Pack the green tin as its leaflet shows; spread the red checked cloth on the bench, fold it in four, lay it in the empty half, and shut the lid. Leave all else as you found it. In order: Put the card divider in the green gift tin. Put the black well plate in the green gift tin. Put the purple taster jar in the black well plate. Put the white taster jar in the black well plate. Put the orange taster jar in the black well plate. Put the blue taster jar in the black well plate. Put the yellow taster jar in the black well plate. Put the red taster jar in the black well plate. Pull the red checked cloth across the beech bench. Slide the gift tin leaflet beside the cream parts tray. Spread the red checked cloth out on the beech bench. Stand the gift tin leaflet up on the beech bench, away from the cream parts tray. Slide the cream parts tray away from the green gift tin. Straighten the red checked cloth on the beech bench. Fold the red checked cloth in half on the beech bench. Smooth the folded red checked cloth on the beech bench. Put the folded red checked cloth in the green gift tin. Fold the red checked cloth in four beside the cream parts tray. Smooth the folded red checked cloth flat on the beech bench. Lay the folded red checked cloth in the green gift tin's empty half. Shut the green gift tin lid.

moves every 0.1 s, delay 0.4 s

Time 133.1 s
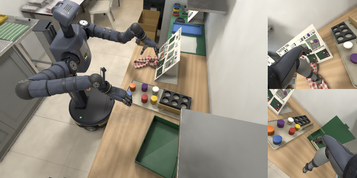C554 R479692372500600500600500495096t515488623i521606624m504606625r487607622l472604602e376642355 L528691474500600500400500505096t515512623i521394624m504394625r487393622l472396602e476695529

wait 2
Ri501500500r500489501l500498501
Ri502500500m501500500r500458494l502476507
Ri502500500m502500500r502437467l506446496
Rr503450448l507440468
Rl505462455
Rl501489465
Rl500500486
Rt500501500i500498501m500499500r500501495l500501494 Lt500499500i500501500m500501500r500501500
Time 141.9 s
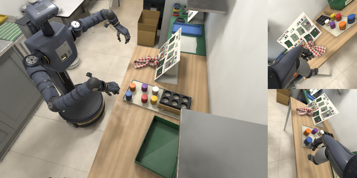C554 R463708395500600500580500561018t515530624i524563625m506563625r490540566l479539559e379702370 L476698521500600500409500542040t515481624i521426625m504425625r488425622l472423609e431683601

B500500432
B500500427
B500500423
R499500500 B500500420
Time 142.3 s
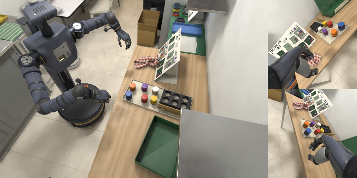C554 R448708378500600500587500549018t515530624i524563625m506563625r490540566l479539559e362702366 L479698501500600500416500554040t515481624i521426625m504425625r488425622l472423609e445683587

B500500418
B500500417
B500500417
B500500417
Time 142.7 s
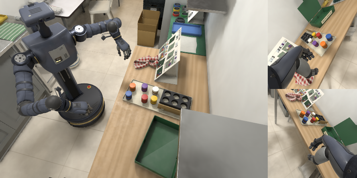C554 R420708358500600500596500529018t515530624i524563625m506563625r490540566l479539559e334702364 L477698471500600500429500571040t515481624i521426625m504425625r488425622l472423609e463683562

B500500419
B500500422
B500500426
B500500431
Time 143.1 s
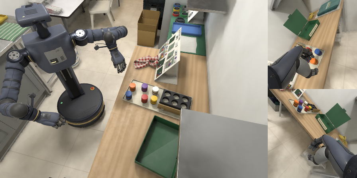C554 R385708342500600500600500505018t515530624i524563625m506563625r490540566l479539559e303702369 L468698438500600500449500586040t515481624i521426625m504425625r488425622l472423609e476683530

B500500437
B500500443
R501500500 B500500450
B500500458
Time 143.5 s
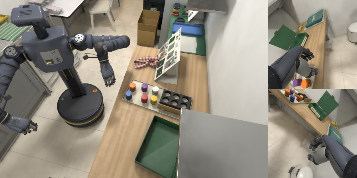C554 R349708336500600500598500482018t515530624i524563625m506563625r490540566l479539559e275702381 L452698410500600500470500595040t515481624i521426625m504425625r488425622l472423609e481683497

B500500467
R501499501 L501500501 B500500475
R502499501 B500500484
R502499500 L501500501
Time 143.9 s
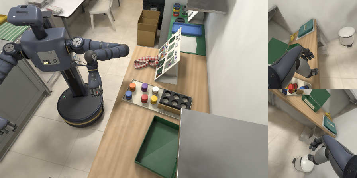C554 R321708336500600500594500465018t515530624i524563625m506563625r490540566l479539559e257702394 L435698392500600500487500599040t515481624i521426625m504425625r488425622l472423609e479683473

B502500502
B505500510
L501500500 B510500519
B514501527
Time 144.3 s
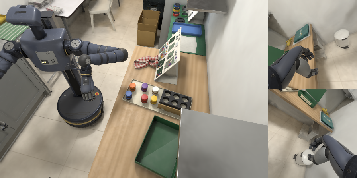C554 R309708338500600500591500458018t515530624i524563625m506563625r490540566l479539559e249702401 L427698384500600500495500600040t515481624i521426625m504425625r488425622l472423609e477683462

R501501499 B519501534
B523501540
L501500500 B527501546
R501500499 L501500500 B530502553
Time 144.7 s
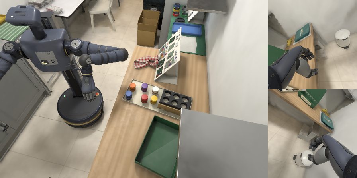C554 R313708336500600500592500460018t515530624i524563625m506563625r490540566l479539559e252702396 L430698385500600500492500600040t515481624i521426625m504425625r488425622l472423609e478683463

R502500500 B533502560
B536502564
B539503568
B542503574
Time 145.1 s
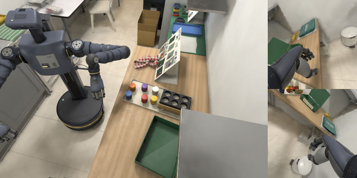C554 R333708324500600500596500471018t515530624i524563625m506563625r490540566l479539559e265702377 L443698387500600500481500598040t515481624i521426625m504425625r488425622l472423609e482683471

L501500501 B544503577
R501500500 B545504579
B546504583
B547504583
